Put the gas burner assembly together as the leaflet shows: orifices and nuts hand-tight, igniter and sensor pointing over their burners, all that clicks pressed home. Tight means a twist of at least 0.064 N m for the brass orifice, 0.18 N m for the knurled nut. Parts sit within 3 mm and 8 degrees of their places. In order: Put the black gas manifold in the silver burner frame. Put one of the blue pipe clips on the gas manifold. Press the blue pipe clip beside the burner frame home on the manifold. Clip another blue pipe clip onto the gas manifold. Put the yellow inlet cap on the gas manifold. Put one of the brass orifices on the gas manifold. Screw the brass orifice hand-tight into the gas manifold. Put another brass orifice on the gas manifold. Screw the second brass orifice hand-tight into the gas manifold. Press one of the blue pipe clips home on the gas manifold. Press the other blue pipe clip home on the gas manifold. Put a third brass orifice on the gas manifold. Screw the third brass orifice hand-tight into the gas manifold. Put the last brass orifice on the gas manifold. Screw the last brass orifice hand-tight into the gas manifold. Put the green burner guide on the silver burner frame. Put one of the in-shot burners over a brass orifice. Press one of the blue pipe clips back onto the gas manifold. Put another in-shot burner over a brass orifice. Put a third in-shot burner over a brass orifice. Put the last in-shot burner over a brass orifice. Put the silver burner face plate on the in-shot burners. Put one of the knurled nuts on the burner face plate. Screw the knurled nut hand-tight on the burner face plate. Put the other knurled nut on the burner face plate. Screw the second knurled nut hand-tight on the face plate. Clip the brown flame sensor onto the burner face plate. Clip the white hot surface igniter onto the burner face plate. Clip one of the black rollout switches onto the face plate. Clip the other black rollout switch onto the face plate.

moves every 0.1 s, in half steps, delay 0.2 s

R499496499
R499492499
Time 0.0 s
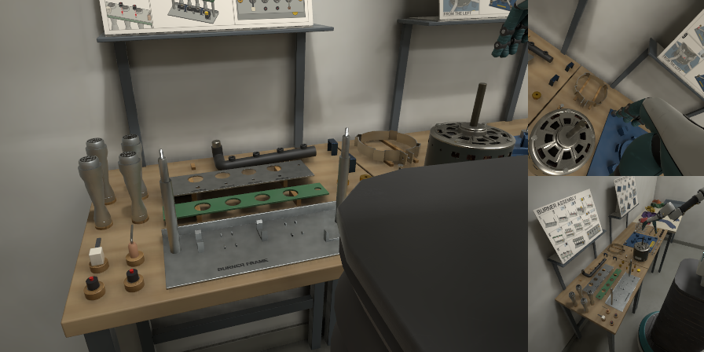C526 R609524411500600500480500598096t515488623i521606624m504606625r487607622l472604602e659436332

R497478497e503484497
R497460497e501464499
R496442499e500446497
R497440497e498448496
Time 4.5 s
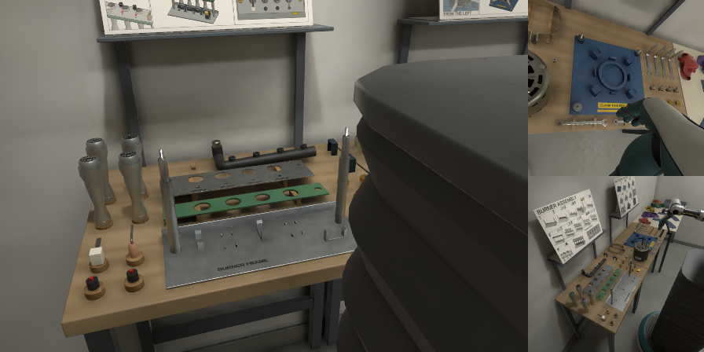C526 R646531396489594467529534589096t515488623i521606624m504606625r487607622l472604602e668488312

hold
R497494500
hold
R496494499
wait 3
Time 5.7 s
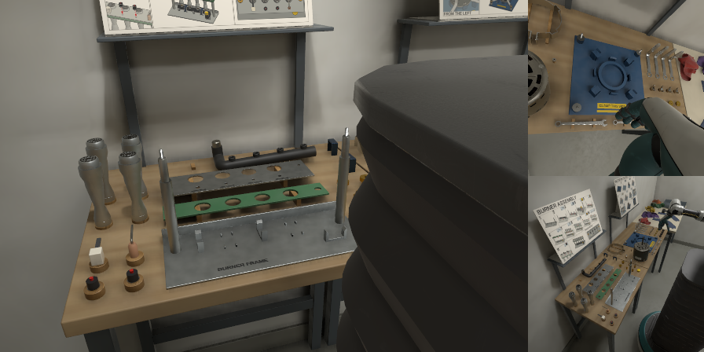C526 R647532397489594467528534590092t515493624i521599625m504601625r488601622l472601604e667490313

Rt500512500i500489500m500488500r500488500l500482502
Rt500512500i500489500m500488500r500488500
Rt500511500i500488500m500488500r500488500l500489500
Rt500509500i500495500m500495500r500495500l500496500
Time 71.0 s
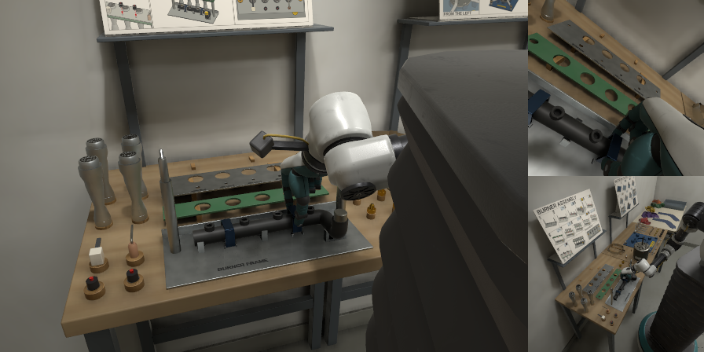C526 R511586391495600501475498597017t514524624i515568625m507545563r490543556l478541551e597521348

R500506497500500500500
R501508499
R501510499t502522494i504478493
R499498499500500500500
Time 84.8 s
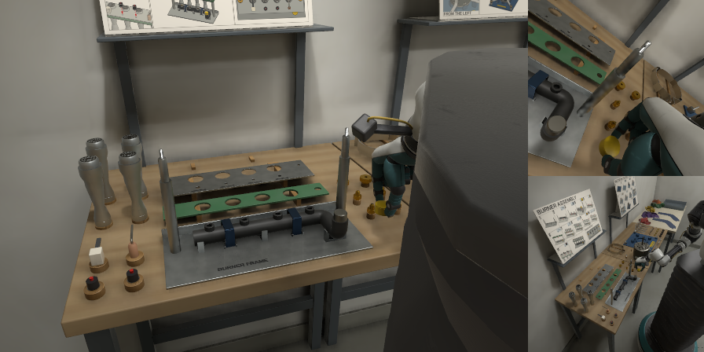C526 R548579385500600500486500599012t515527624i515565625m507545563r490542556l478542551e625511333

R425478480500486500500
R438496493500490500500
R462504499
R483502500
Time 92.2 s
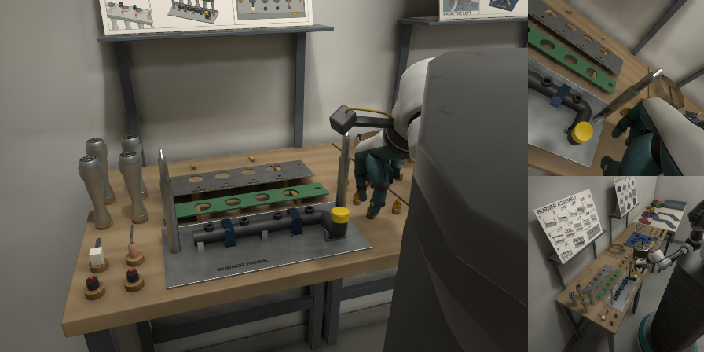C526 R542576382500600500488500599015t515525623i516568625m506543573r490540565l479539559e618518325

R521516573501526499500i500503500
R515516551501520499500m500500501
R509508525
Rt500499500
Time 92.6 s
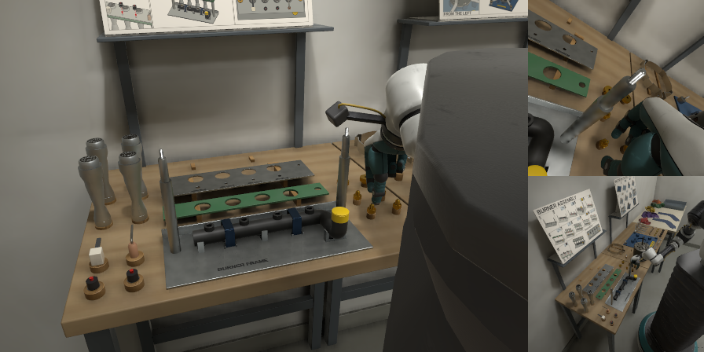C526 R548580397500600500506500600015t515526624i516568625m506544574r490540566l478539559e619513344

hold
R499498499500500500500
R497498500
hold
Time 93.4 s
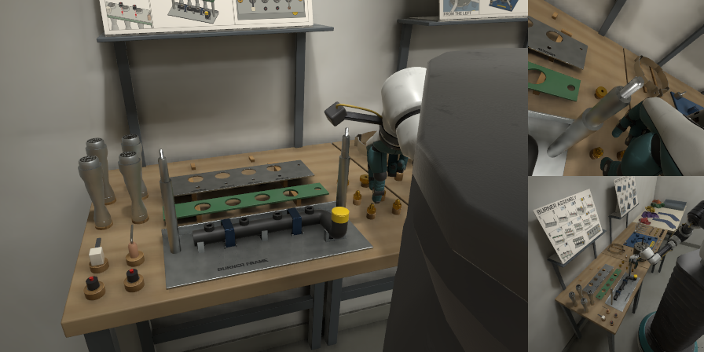C526 R550582402500600500513500599018t515524624i515570625m506544575r490540566l478539560e619512348

R494542494
R496532496
R499520499
R499512499
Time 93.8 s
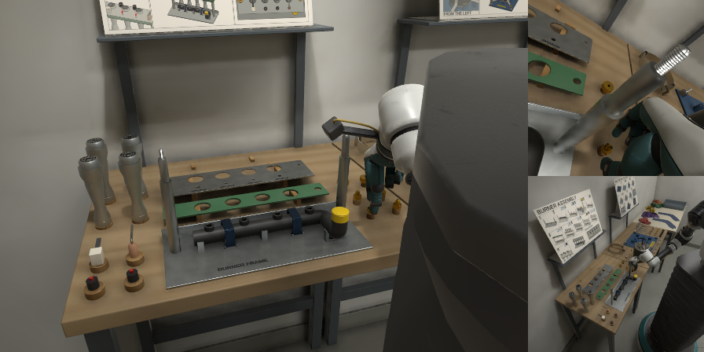C526 R549588401500600500513500599018t515524624i515570625m506544575r490540566l478539560e616516343

hold
hold
hold
hold
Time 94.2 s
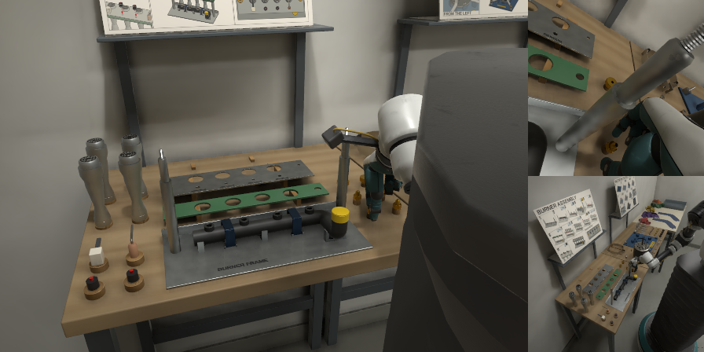C526 R549590401500600500513500599018t515524624i515570625m506544575r490540566l478539560e615518341

R497498500t500501500
Rt500505499i500496499m500500499r500500499l500500499
R499498501t500501500i500501500m499500500r499500500
R499496501t500504500i500497500m500500499r500500499
Rm500500501r500500501l501500500
Rt500504500
Rt500503500i500497500
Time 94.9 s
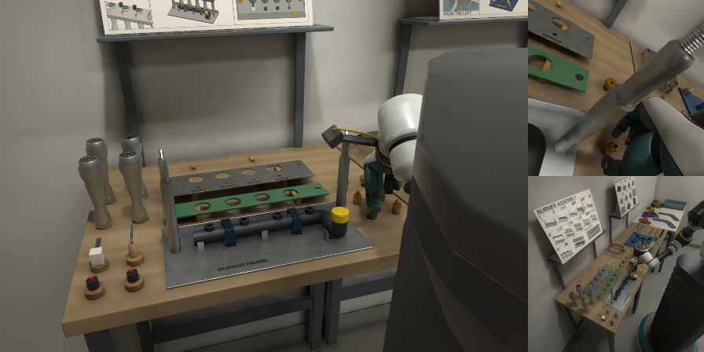C526 R549590401500600500513500599013t515527624i516568625m506544574r490540565l478539559e615518342

Rt500503500i500497500
Rt500503500i500497500
Rt500503500i500496500m500500499
Rt500499500
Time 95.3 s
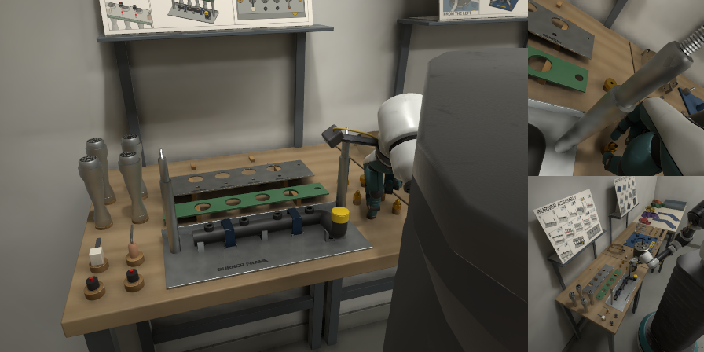C526 R549590401500600500513500599008t515531624i516564625m506544575r490540566l479539559e615518342

Ri500496500
Ri500496500
Ri500496500
Ri501496500
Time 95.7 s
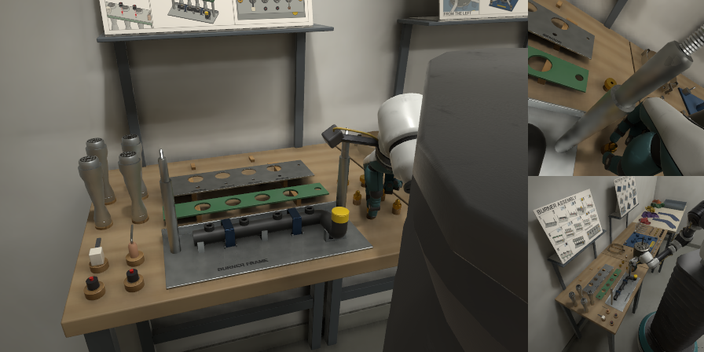C526 R549590401500600500513500599006t515531624i516561625m506544574r490540566l479539559e615518342

Ri500499500
Rt500505499i500496499r500500499
Rt501510498i501492497m500500497r500500497l500500498
Rt501512497i502490496
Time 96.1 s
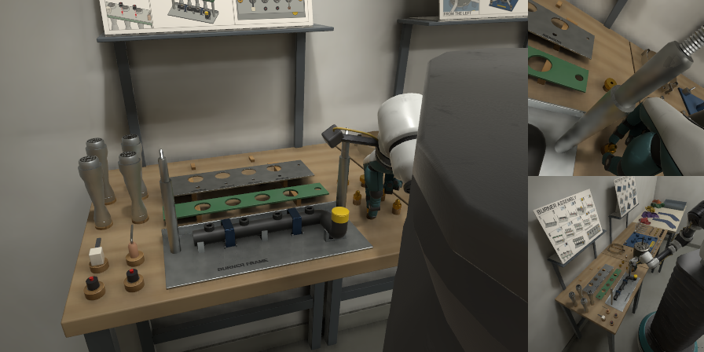C526 R549590401500600500513500599005t515530624i516558626m506544574r490540566l479539559e615518342

Rm500500497r500500497l501500497
Rt501511497i502489496m500500497r500500497
Rm500500497r500500497l501501498
Ri501490497m500500497r500500497l500500498
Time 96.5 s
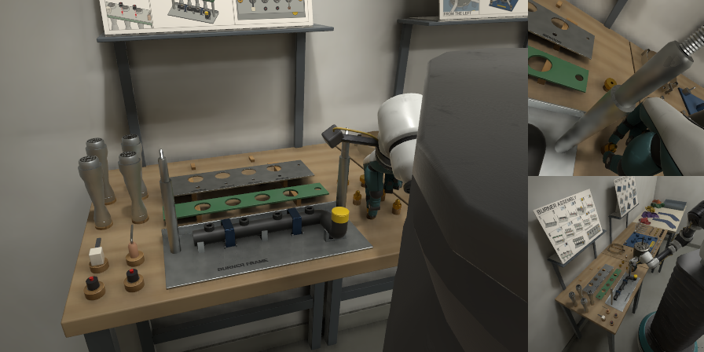C526 R549590401500600500513500599003t515532624i516556625m506544571r490540563l479539557e615518342

Rm500500497r500500497l500500498
R497486500
R497464503m500500497r500501497l500501498
R491440519500496500500
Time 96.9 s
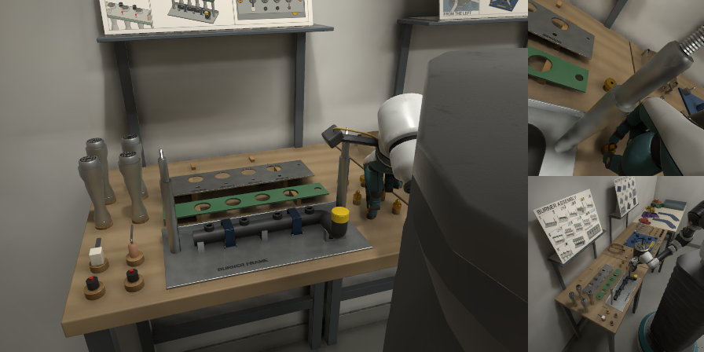C526 R549590401500600500513500599003t515532624i516556625m506544567r490540559l479540554e615518342

R483428544500488500500
R469422564499482499500m500501498r499501499l500501499
R458422570499482499500
R449428556499484499500
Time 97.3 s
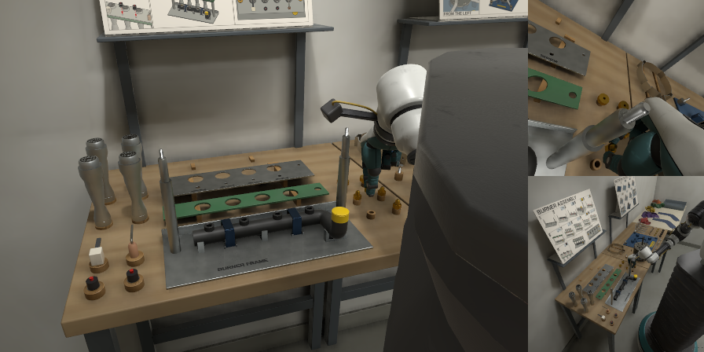C526 R547579407500600500508500600003t515532624i516556625m507544564r490541557l479541552e618511351

R450436532500490500500r500502499l500501499
R462452511501494499500
R480474500
hold
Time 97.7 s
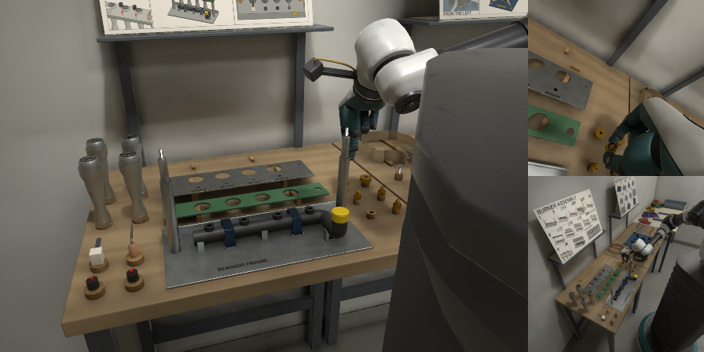C526 R539567417500600499499501600003t515532624i516556625m507545563r490542556l478542551e616496373

hold
hold
hold
hold
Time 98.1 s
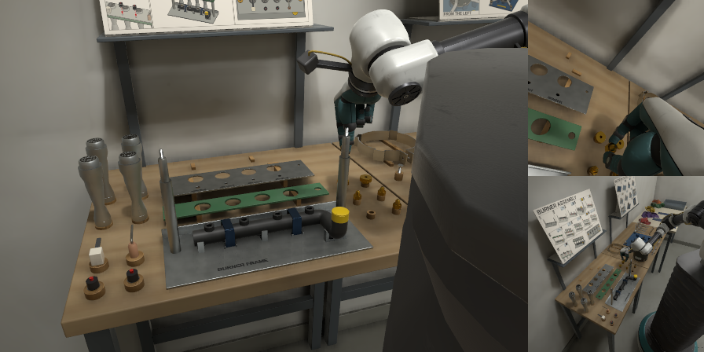C526 R537565417501600500498500600003t515532624i516556625m507545563r490543556l478542551e614496375

B500500505
B500500518
B500500536
R496496499500500500500 B500500552
B500500559
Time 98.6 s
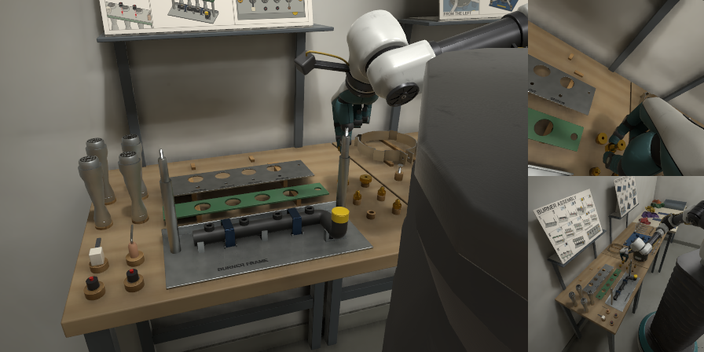C526 R535565416501600500496500600003t515532624i516556625m507545563r490543556l478542551e612496376

R496498499t503512497 B500500560
B500500552
B500500537
B500500518
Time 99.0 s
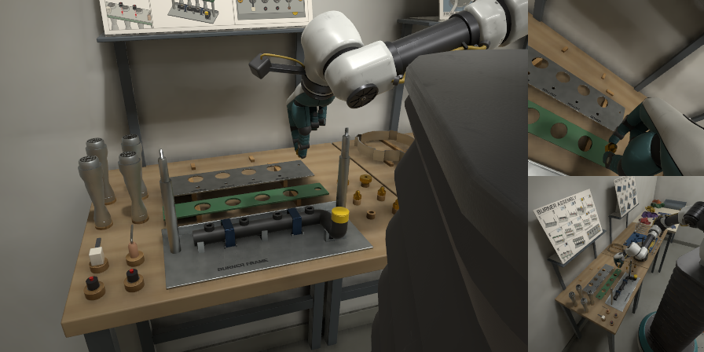C526 R516565413501600500482500598003t515532624i516556625m507545563r490543556l478542551e596495384

hold
hold
Rt501511497
hold
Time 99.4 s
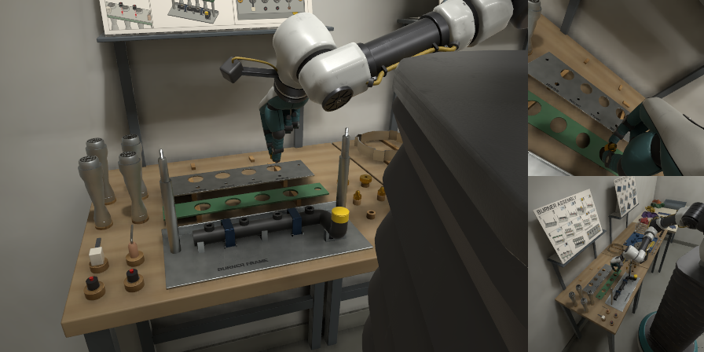C526 R503565409501600500474500596003t516533624i516557625m507545563r490543556l478542551e589496387

hold
R481506482500494500500
R462514464500488500500
R444522443500482500500
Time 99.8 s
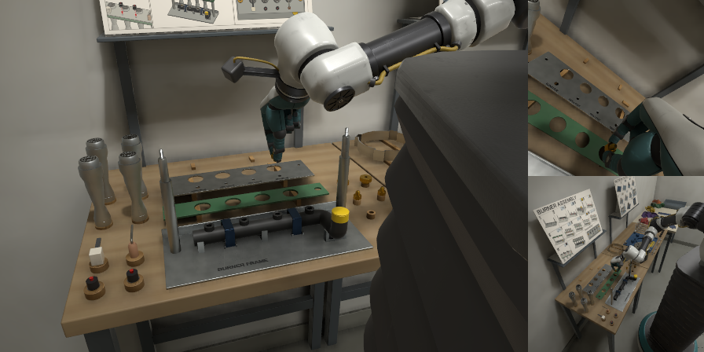C526 R504565409501600500474500597003t516533624i516557625m507545563r490543556l478542551e589496387

R432526432500478500500
R426532427500474500500
R425532428501472501500
R428530431501474501500
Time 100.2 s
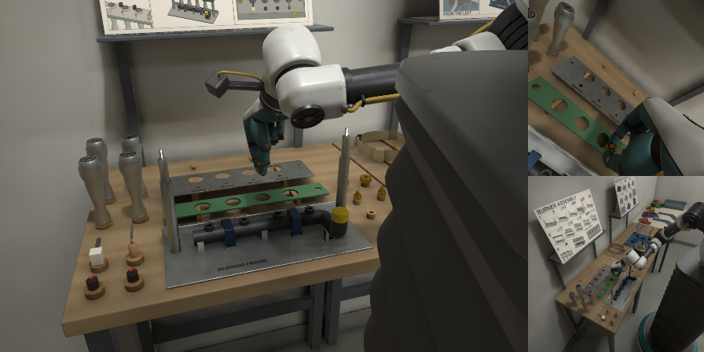C526 R495569400501600500464501593003t516533624i516557625m507545563r490543556l478542551e584517368

R433528434501476501500
R444524443500480500500
R455518454499484501500
R473510474
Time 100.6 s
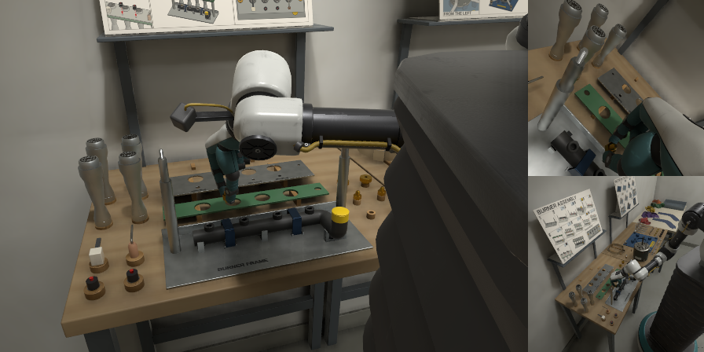C526 R481575387501600500448500586003t516533624i516557625m507545563r490543556l478542551e572531347

hold
hold
hold
hold
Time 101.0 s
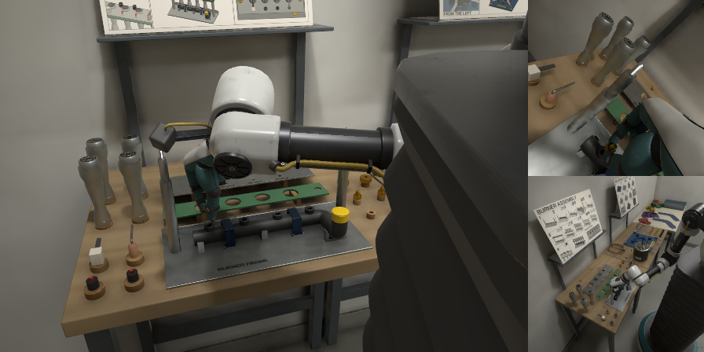C526 R475578381500600500442500582003t516533624i516557625m507545563r490543556l478542551e567534340

hold
hold
R501496499
hold
R500498500
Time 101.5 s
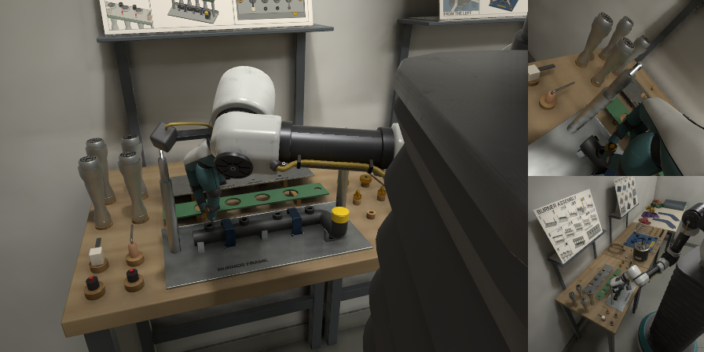C526 R475578381500600500442500582003t516533624i516557625m507545563r490543556l478542551e567534340

hold
Rt500511497i502489496
hold
R500498497
R500502497
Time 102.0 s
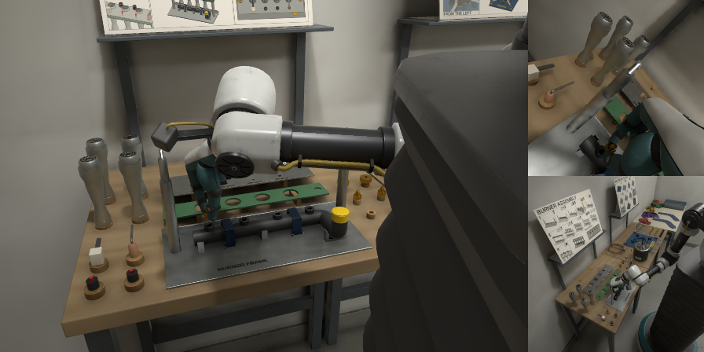C526 R475578381500600500442500582003t516532624i516557625m507545563r490543556l478542551e567533340

R498506496501498499500
R497508497
R497506497
R500506497
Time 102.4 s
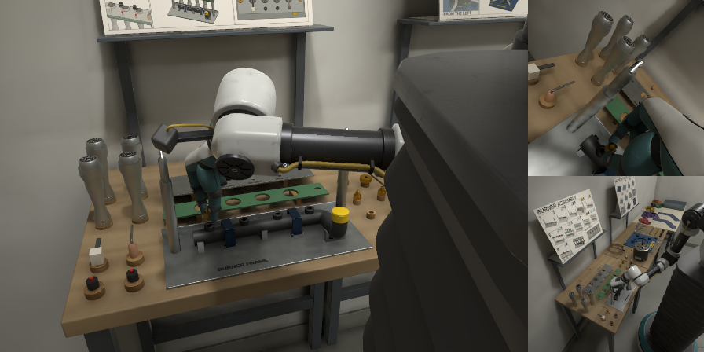C526 R475579381500600500442500582003t515532624i516556625m507545563r490543556l478542551e567534340

R500506497
R500506497
R499504499
R499502499
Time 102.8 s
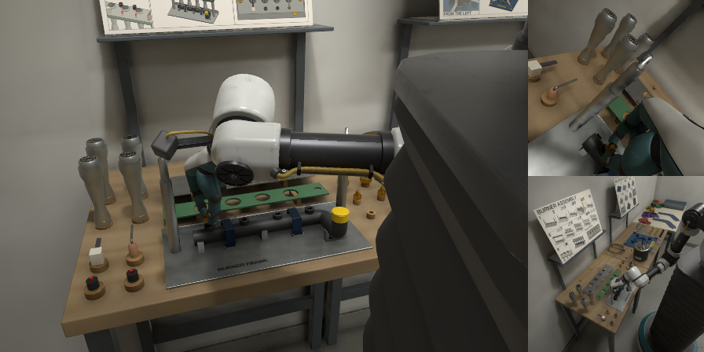C526 R475581381500600500442500581003t515532624i516556625m507545563r490543556l478542551e567534339

R499502499
hold
hold
R501498499500508500500
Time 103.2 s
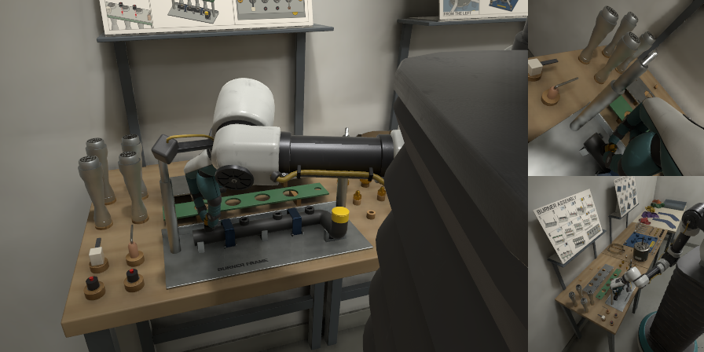C526 R475582381500600500442500581003t515532624i516556625m507545563r490543556l478542551e567534339

R501498499500518500500t502509497i501492497
R500498497500530500500t500503499i500497499
R500498497500534500500t500499500i500501500
R500498497500524500500t500497500i500503500
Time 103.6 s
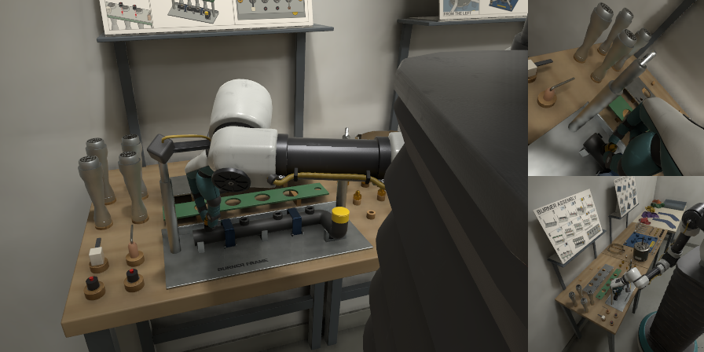C526 R475582381500600500448500585003t515532624i516557625m507545563r490543556l478542551e566534338

R500498497501500499500t501496500i500504500
R500498497501454499500
R499496499500410500500t500499500i499503500m500500501
R501496499500386500500t500501500m500501504r500499502l500500503
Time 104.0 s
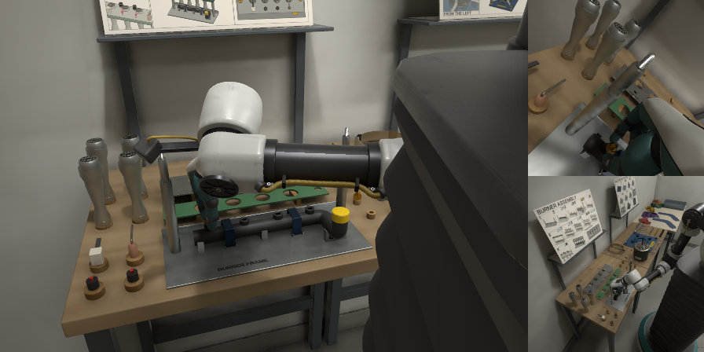C526 R475582381501600500456500590009t515529624i516560625m507545563r490543556l478542551e563535335

R499496499499382501500i499502500m500499507r500498506l500499504
R500496497499388501500m500499504r500499504l501497506
R497494497499392501500t500501500m500499506r500497504l501499503
R498494496499398501500m500499504r500498504l500500502
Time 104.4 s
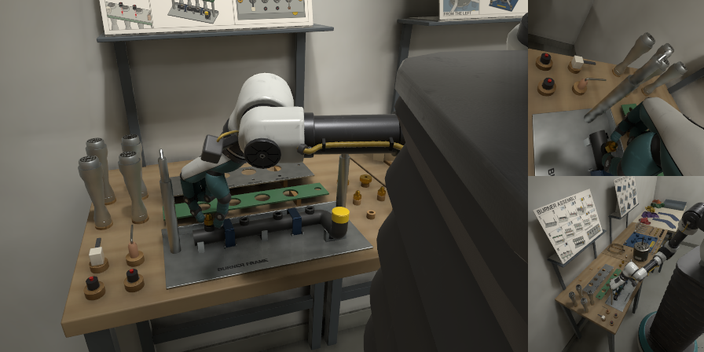C526 R475582381501600501408501539010t515529624i515563626m507544568r490541560l478541554e574529350

R497494497499402501500l500500502
R497496497497404500500m499500502
R497496497499404499500r500501502
R497494497497400500500l500500501
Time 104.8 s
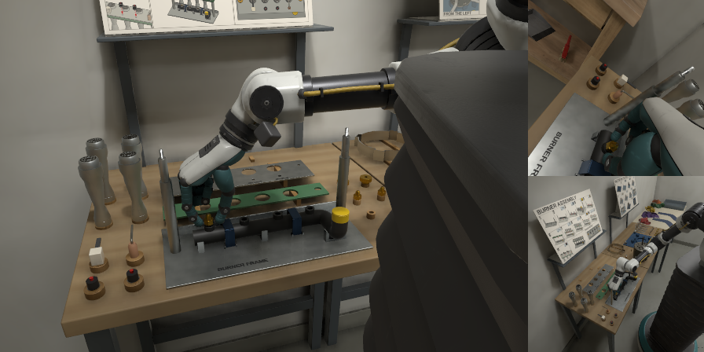C526 R475582381501600501404501473009t515530624i515564626m507543573r490539564l478540558e575519369

R498494496499414501500t500505500i501495500m500500501l501499501
R497494497499450501500l501499501
R500496497499496499500t500501500i500498500
R500498497499546499500t500504498i500495498m500500499r500500499
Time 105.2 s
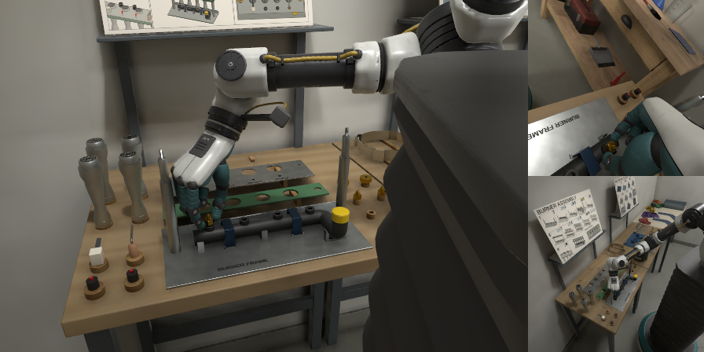C526 R475582380500600501435501424005t515532624i516561626m506543574r490540566l479539559e564516377

R501498499500580500500t501509497i501491497m500500497r500500497l500500498
R501498499501594501500t501511497i502490497
R499496499501596501500i502490497m500500497r500500497l501500497
R499496499500596503500m500500497r500500497
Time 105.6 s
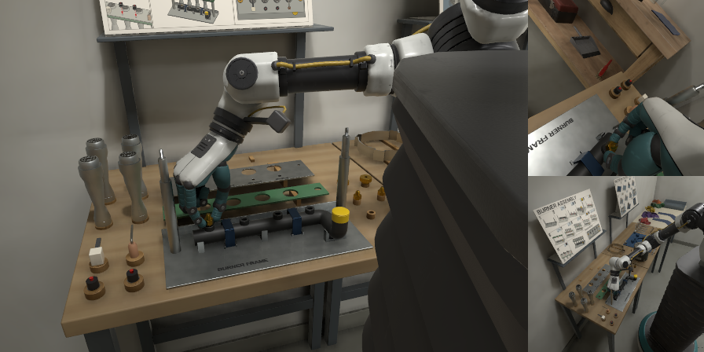C526 R475582381501600500415501448003t515533624i516559625m506544572r490540564l479539558e568516376

R499496499501598501500m500500497r500500497l501501498
R500498497501600501500t502510497m500500497r500500497l500500498
R498498496503606500500m500500497r500500497l500500498
R499498499503610500500
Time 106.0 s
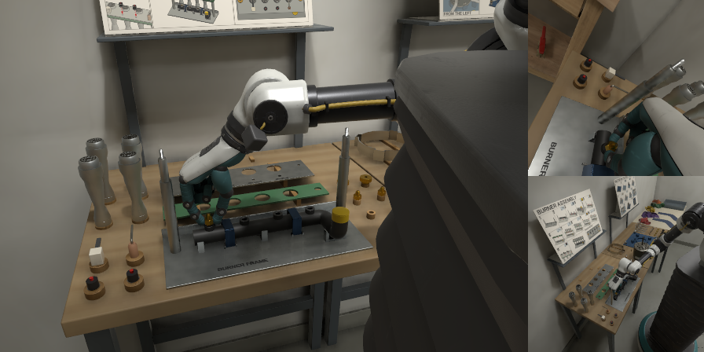C526 R475582381501600500400501509002t514534624i516559625m506544569r490540561l479540555e576522365

R499496499503618500500m500500497r500501498l500501498
R499496499503622500500
R497496497503594500500t501504499i500496499m500500499
R497496497503548500500t499500500i500501500m500500502r500499501l500499501
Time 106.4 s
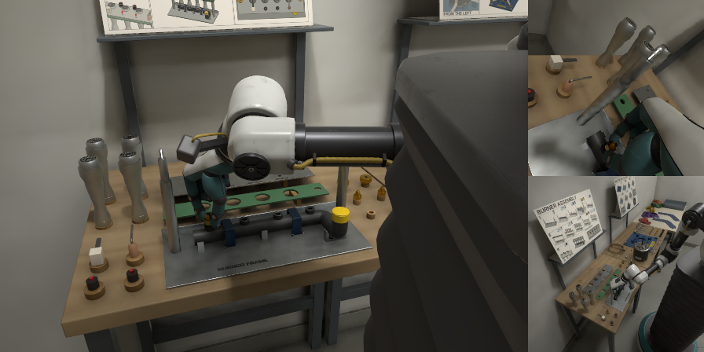C526 R475582381500600500433501574002t515534624i517559625m506544565r490540558l479540553e571532344

Rt500498500i500502500
Rt501498500i500502500
Ri500502500
hold
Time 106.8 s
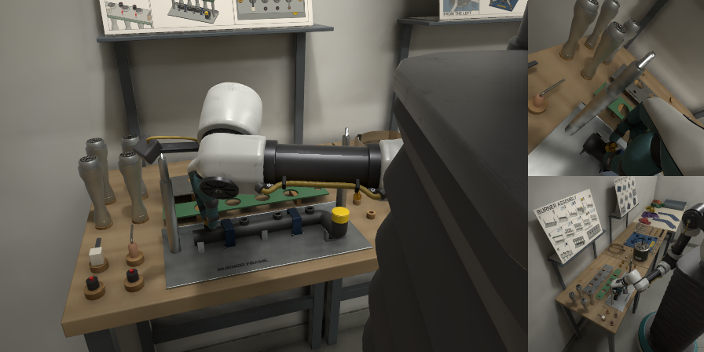C526 R475582381500600500459500591005t514532624i516560625m506544567r491540559l478539553e563535335

hold
hold
R499498499500492500500
R499498499500454500500
R499498499500412500500
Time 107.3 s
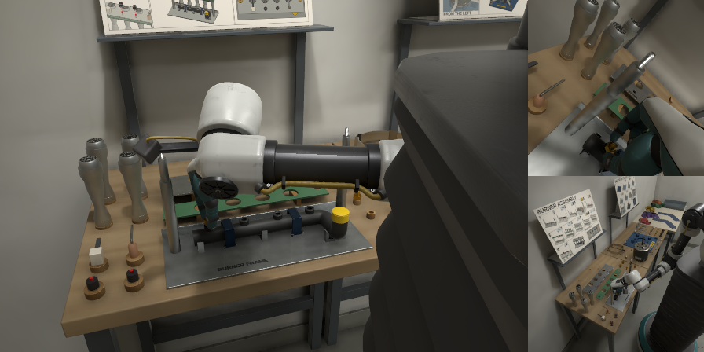C526 R475582381500600501459500591007t515531624i516562625m506544567r491539559l478539553e563535335

R501498499500386500500
R501496499500380500500
R500496497499386501500
R498494496497394500500m500500501r500500501l501500501
